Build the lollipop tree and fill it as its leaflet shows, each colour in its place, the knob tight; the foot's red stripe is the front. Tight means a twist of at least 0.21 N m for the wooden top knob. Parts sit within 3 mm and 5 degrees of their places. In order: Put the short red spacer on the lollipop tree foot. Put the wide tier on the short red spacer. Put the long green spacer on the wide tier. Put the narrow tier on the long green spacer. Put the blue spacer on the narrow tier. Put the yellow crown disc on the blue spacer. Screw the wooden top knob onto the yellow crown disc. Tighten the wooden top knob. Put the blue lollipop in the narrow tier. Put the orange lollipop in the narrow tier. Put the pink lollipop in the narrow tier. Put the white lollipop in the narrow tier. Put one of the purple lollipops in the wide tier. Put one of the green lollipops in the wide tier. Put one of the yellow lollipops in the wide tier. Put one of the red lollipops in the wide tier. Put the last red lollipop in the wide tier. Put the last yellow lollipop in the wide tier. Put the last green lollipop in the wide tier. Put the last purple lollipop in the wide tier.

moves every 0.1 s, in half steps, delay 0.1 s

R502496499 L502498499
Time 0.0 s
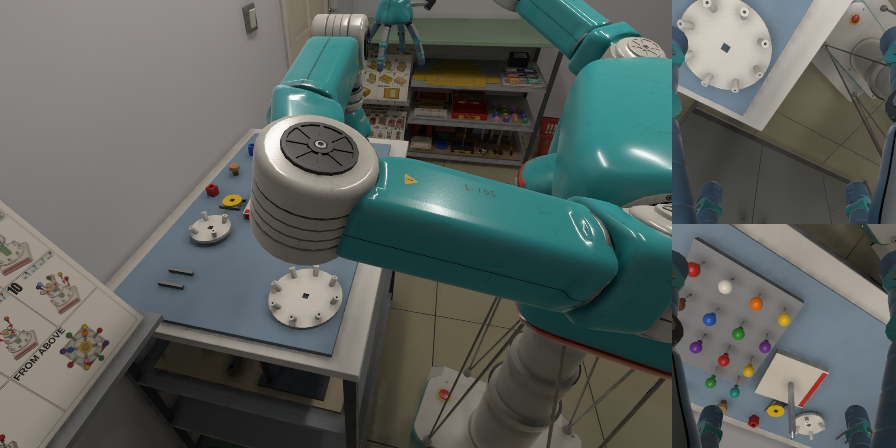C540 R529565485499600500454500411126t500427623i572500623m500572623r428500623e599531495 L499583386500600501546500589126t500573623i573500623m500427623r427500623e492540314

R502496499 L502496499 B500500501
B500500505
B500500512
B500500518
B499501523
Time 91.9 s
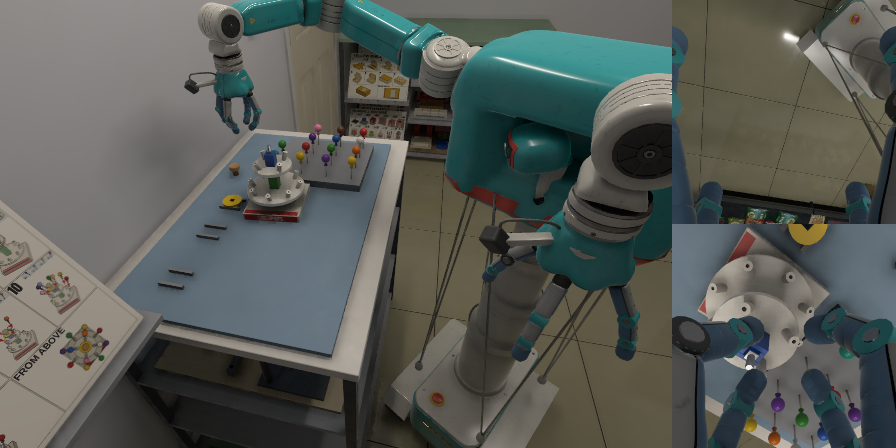C540 R437591457498600500529500596037t500475623i525500623m500525623r475500623e496540504 L555584317499600500430500571126t500573623i573500623m500427623r427500623e621540287

R437566505500526500500
R454584506500524500500
R466590503498522501500
R471588501498520501500
R478578502500518500500
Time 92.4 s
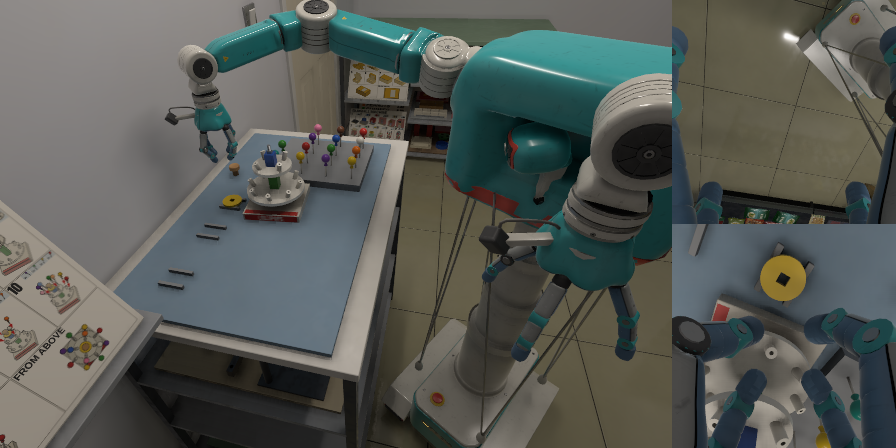C540 R422613458500600499550500587037t500475623i525500623m500525623r475500623e486548493 L555584317500600500430500571126t500573623i573500623m500427623r427500623e621540287

R484560502501514502500
R488538503501510502500
R494516502
hold
R502498501
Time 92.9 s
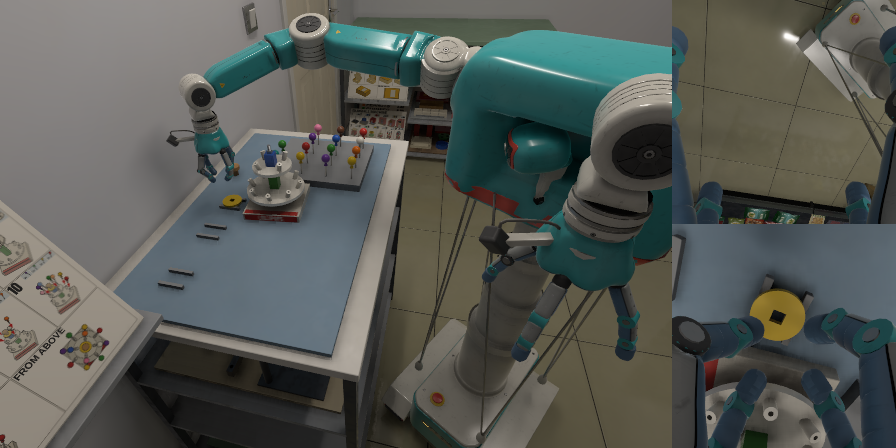C540 R418625458500600500558500582037t500475623i525500623m500525623r475500623e482555489 L555584317500600500430500571126t500573623i573500623m500427623r427500623e621540287

hold
hold
hold
R510514497t500508500i492500500m500492500r508500500
R517534495t500504499i495500498m500495498r505500498
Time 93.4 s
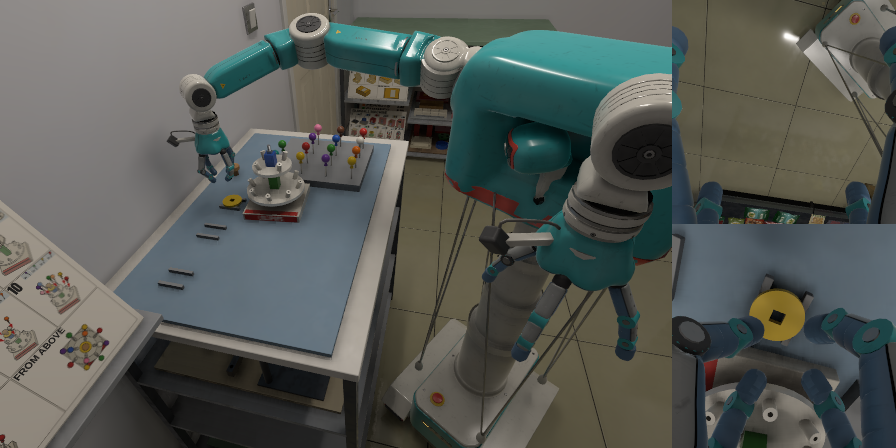C540 R419626458500600500558500582036t500475623i525500623m500525623r475500623e482555489 L555584317500600500430500571126t500573623i573500623m500427623r427500623e621540287

R514546498t500513495i480500491m500480491r520500491
R506550500t500504500i495500500m500495500r504500500
R502548499t500501502i500500503m500500503
R502542501t500499503i503500504m500503504r497500504
R502530501t500504499i494500498m500494498r505500498
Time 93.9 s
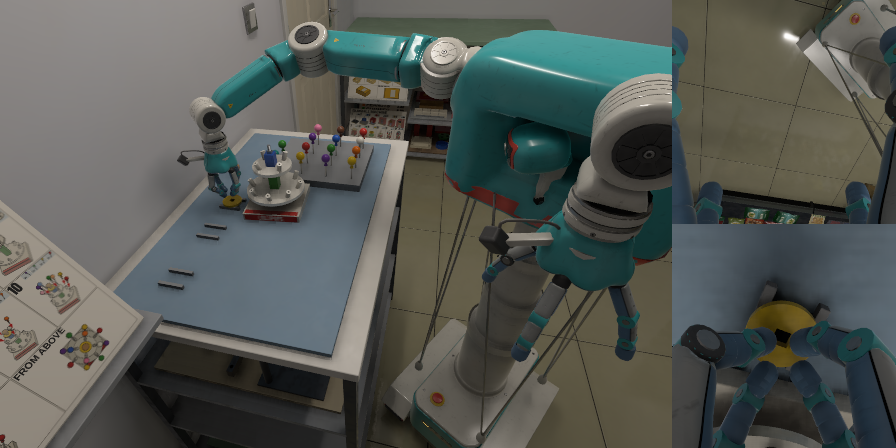C540 R421639458500600500558500582018t500484623i515500623m500515623r485500622e482560488 L555584317500600500430500571126t500573623i573500623m500427623r427500623e621540287

R501518502t500517490i475500484m500475484r524500485
R492506502t500504498i495500498m500495498r504500498
R486500504t500508496i489500494m500489494r511500494
R485496504t500496502i503500502m500502502r496500503
R485496506t500504498i492500495m500491495r507500496
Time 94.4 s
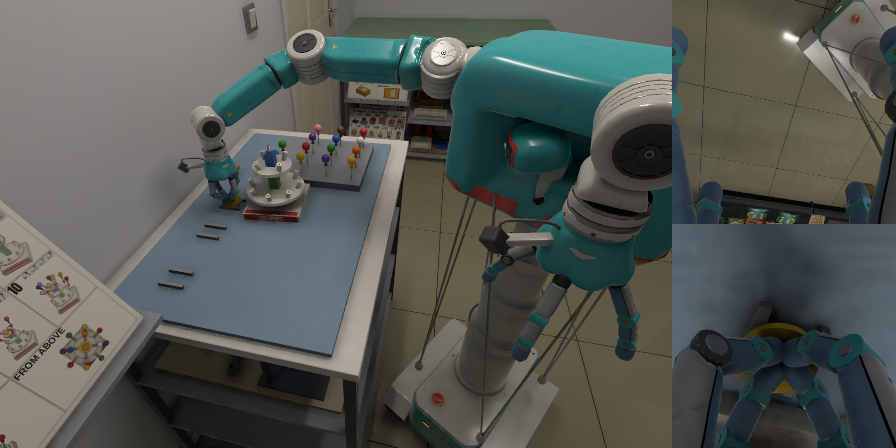C540 R419644458500600500558500582002t500492619i506500619m500507619r493500618e481563486 L555584317500600500430500571126t500573623i573500623m500427623r427500623e621540287

R485496504t500494503i508500504m500507503r493500504
R485496504t500495503
R490494503m500506503
R499492502t500496502m500504502
R506486500t500499501m500503502r497500502
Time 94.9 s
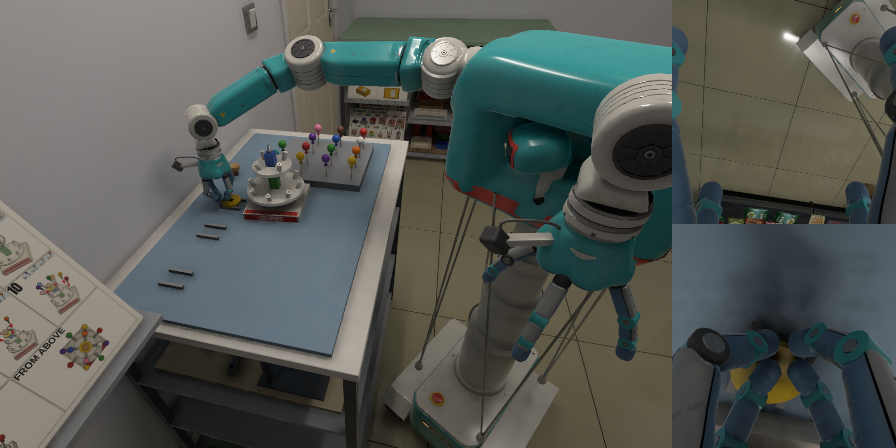C540 R415643459500600499558500582013t500486623i514500623m500513622r487500622e480566483 L555584317500600500430500571126t500573623i573500623m500427623r427500623e621540287

R514482498
R512486499m500501500r499500500
R504492501m500499500
hold
hold
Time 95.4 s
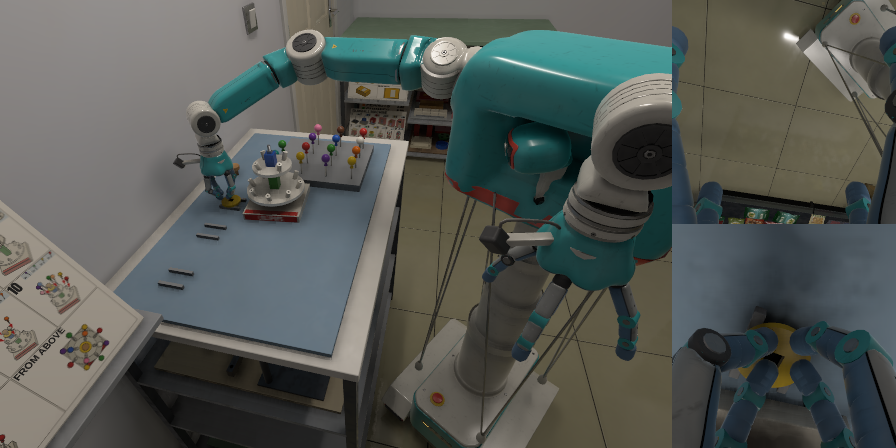C540 R417641459500600500558500582016t500486623i514500623m500515623r486500623e481563485 L555584317500600500430500571126t500573623i573500623m500427623r427500623e621540287

R501478498
R501456498
R501440498
R501434498
R501444498
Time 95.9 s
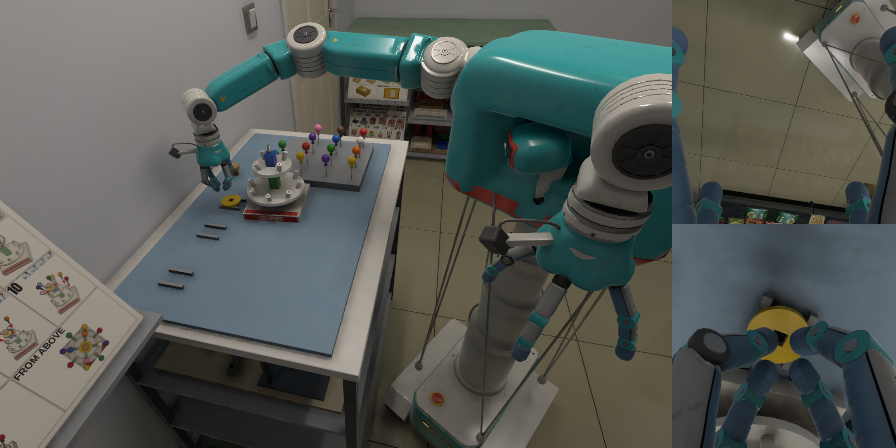C540 R417631458500600500558500582015t500486623i514500623m500514624r485500623e481559486 L555584317500600500430500571126t500573623i573500623m500427623r427500623e621540287

R501460498
R502478499
hold
hold
hold
R511516501e503494503
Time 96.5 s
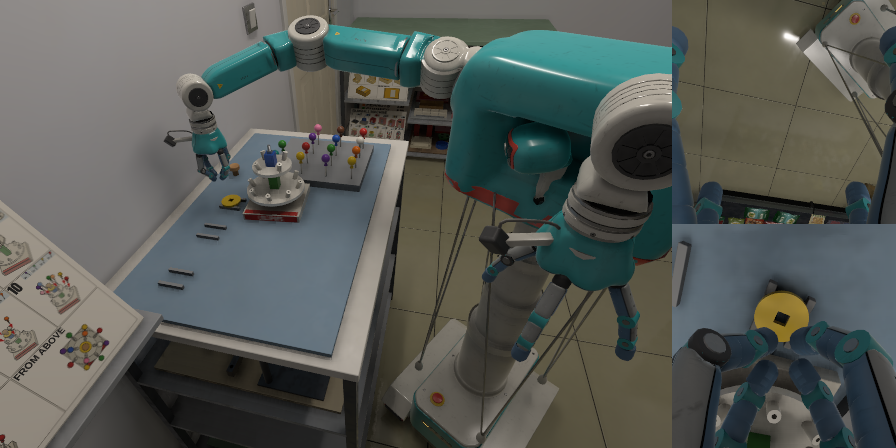C540 R417625457500600500558500582015t500486623i514500623m500514624r485500623e482556487 L555584317500600500430500571126t500573623i573500623m500427623r427500623e621540287

R519536503e502500508
R516548504
R509552504498502501500
R504550501
R502542499
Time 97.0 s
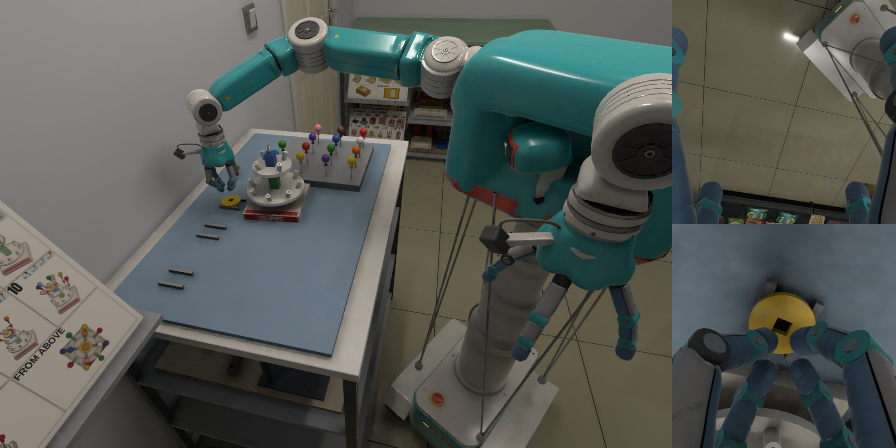C540 R420635458500600499558501581015t500486623i514500623m500514624r485500623e482558488 L555584317500600500430500571126t500573623i573500623m500427623r427500623e621540287

R502532499
R501520502
R495508503
R489502505m500501500
R485502506
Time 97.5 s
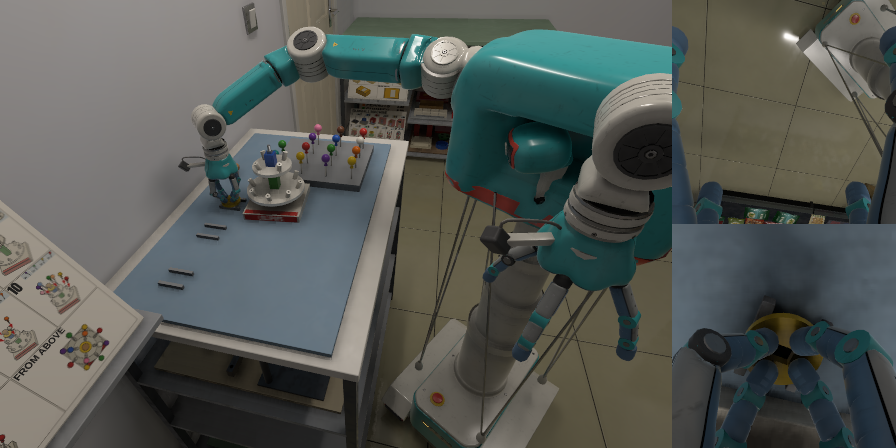C540 R420643458500600499558501581014t500486623i514500623m500513623r485500623e481562486 L555583317499600500430499571126t500573623i573500623m500427623r427500623e621540287

R485502506m500502500
R487502506
R486502504m500502501
R490498503r500500501
R498496501t500498501i501500501m500502501
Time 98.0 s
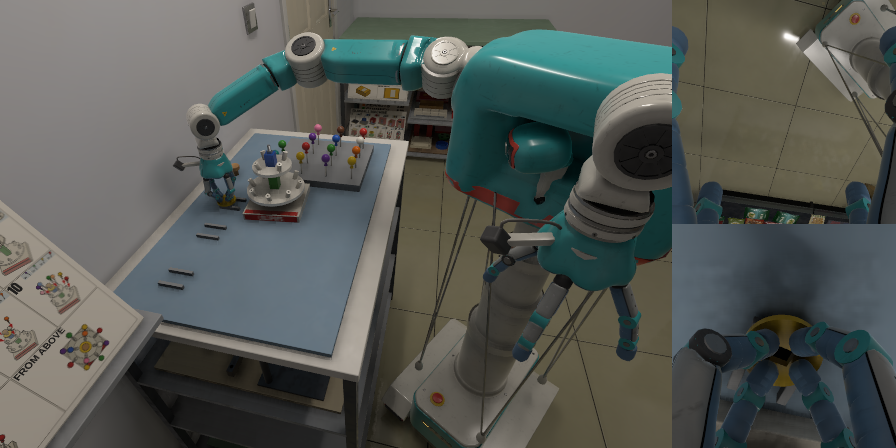C540 R416643459500600499558501581014t500487623i514500623m500514623r486500623e480565483 L555584317499600500430499571126t500573623i573500623m500427623r427500623e621540287

R506488500
R514482498
Rt500500499m500499500
R504492501
Rt500501500
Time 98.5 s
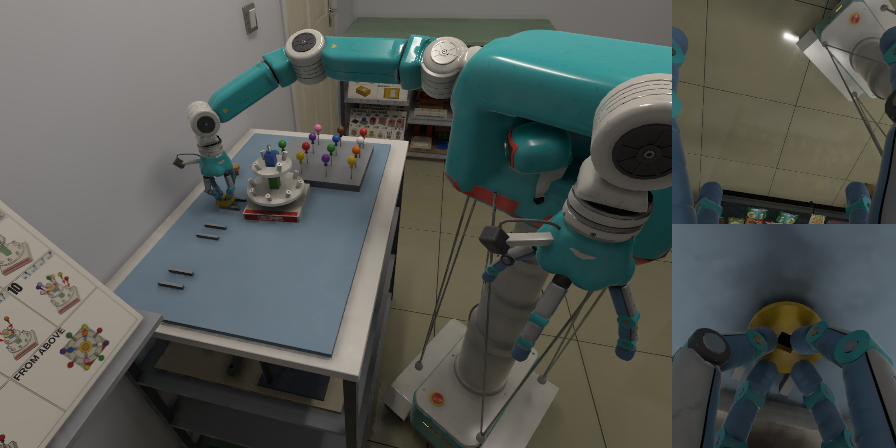C540 R417641458500600499558501581017t500485623i515500624m500515623r485500624e480563485 L555583317500600500430500571126t500573623i573500623m500427623r427500623e621540287

hold
R502496501500498500500t500496501i504500500m500504500r496500500
R502496501500492500500t500487500i512500500m500513500r487500500
R501496502500484500500t500479500i520500500m500521500r480500500
R501496502500476500500t500475500i526500500m500526500r474500500
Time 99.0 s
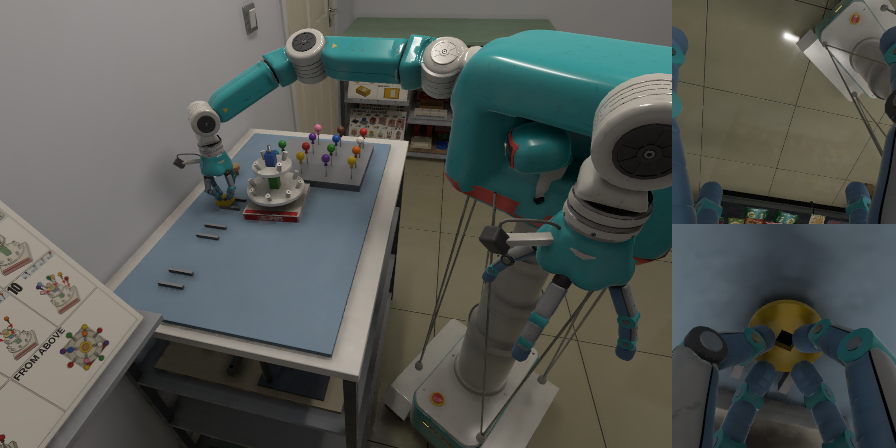C540 R417641458500600499556501583024t500481624i518500624m500518623r482500624e480562485 L555584317500600500430500571126t500573623i573500623m500427623r427500623e621540287

R501498502500470500500
R501498502500466500500t500490499i512500499r488500499
R501496502500466500500
R500496500500468500500
R500498500500470500500
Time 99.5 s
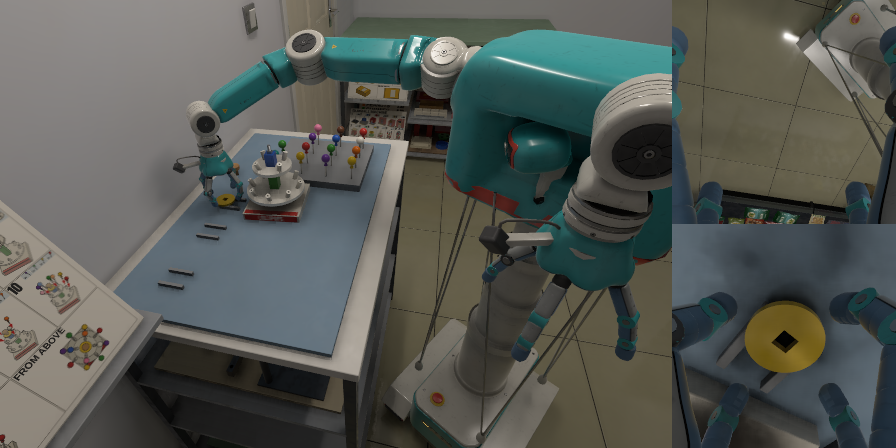C540 R417641459500600499531501595074t500456623i543500623m500543623r457500623e480563485 L555584317500600500430500571126t500573623i573500623m500427623r427500623e621540287

R501502502500478500500m500501500
R501506502500488500500
R500514500498494501500
R501518502
R501512502
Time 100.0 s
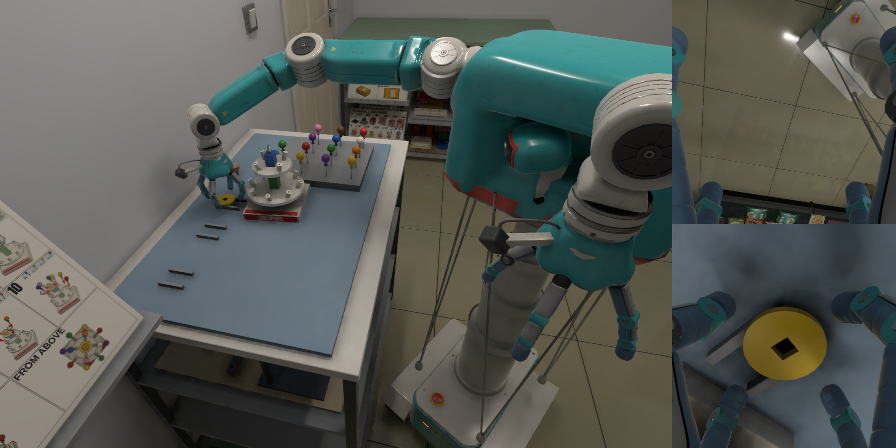C540 R417643459500600499513501599075t500456623i544500623m500544623r456500623e480565484 L555584317500600500430500571126t500573623i573500623m500427623r427500623e621540287

hold
hold
hold
R502494501t500508500i492500500m500492500r508500500
Rt500512500i488500500m500488500r512500500
Rt500512500i488500500m500488500r512500500
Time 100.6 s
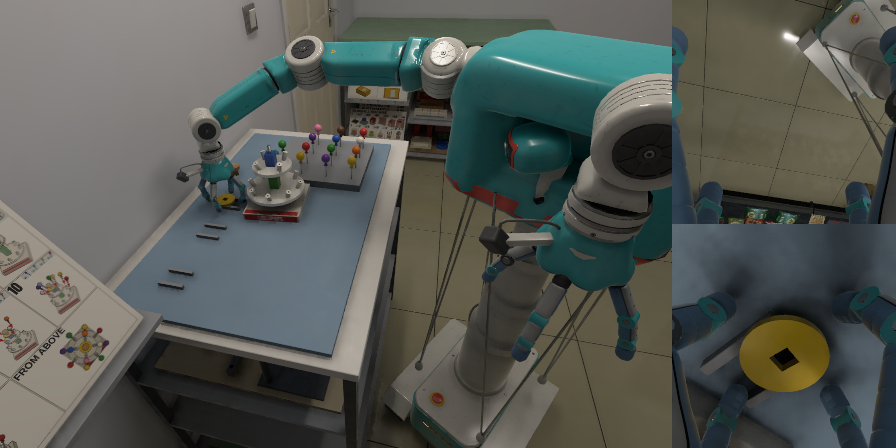C540 R417645459500600499513501599072t500457623i543500623m500543623r457500623e480566484 L555584317500600500430500571126t500573623i573500623m500427623r427500623e621540287

R501496502t500508500i492500500m500492500r508500500
Rt500509498i487500497m500487497r513500497
Rt500503500i497500500m500497500r503500500
Rt500508498i489500497m500488497r511500497
Rt500520492i472500487m500471487r528500487
Rt500531483i458500473m500458472r542500473
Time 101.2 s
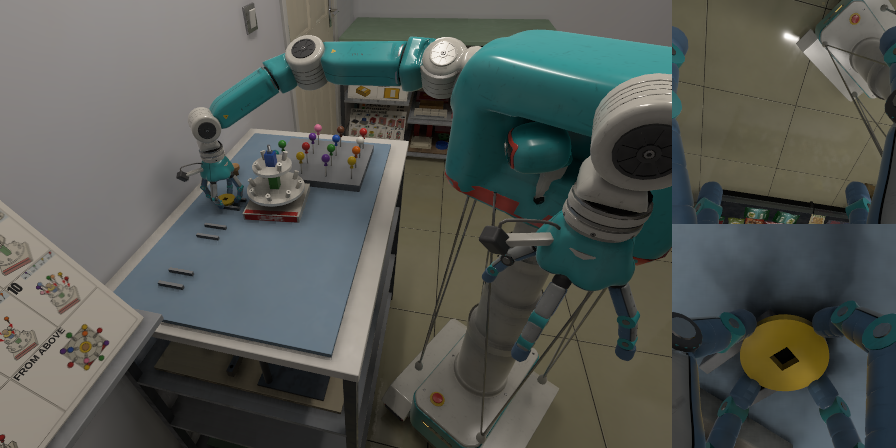C540 R417645459500600499513501599047t500470623i530500623m500531623r470500623e480566484 L555584317500600500430500571126t500573623i573500623m500427623r427500623e621540287

R500492500m500458472
R502474499t500529484i460500475m500460474r540500475
R502452501i461500476m500460476r539500476
R502434501m500460475
R504422501t500528485
